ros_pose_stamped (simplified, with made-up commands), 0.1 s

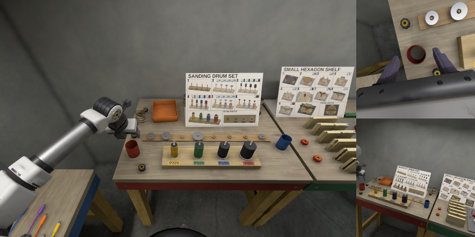R 714 213 135, 38 0 -92, 0 -100 0, 71. Base. Head 0 41. Camera 254 0 634, 75 0 -66, 0 -100 0
pose: {position: {x: 0.7141, y: 0.2129, z: 0.1347}, orientation: {x: 0.981, y: 0.000, z: 0.195, w: 0.002}}
gripper: {position: 0.0714}
base: {forward: 0.0000, left: 0.0000, turn_left: 0.000}
head: {pan: -0.001, tilt: 0.720}

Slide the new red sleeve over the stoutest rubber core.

pose: {position: {x: 0.7148, y: 0.2160, z: 0.1083}, orientation: {x: 0.980, y: 0.000, z: 0.197, w: 0.001}}
base: {forward: 0.0001, left: 0.0000, turn_left: 0.000}
head: {pan: -0.002, tilt: 0.720}
